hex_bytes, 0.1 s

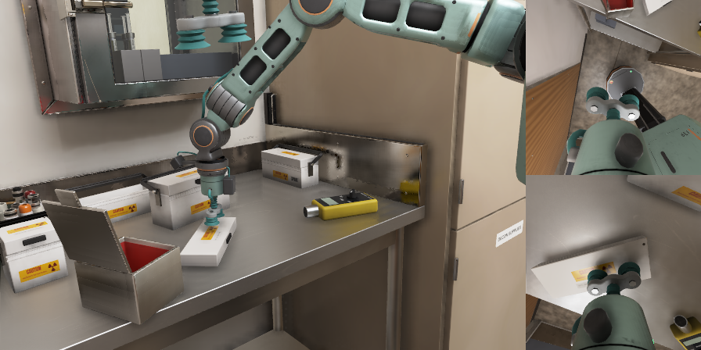R -123 327 878, -4 100 0, 13 0 99, 40. L -45 -19 421, 1 99 15, 77 -11 63, 40. Camera 376, -1 26 97, 100 5 0

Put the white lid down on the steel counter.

7CE7F17467DF8CB7FF000800800800800800800000
